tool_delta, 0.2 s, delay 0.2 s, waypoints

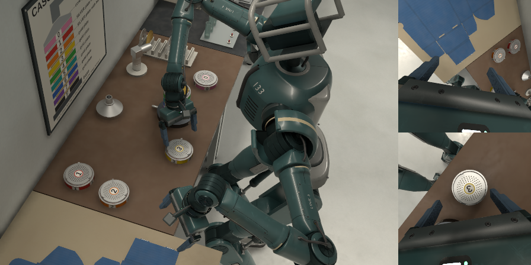R 49 1307 1150, 17 96 -21, -78 0 -62, 110. L 31 1127 679, -36 93 9, -42 -25 87, 110. Base. Camera 2141, 6 74 66, 100 -9 0

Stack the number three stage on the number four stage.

R501501501500499500500 L500501500 B500500500
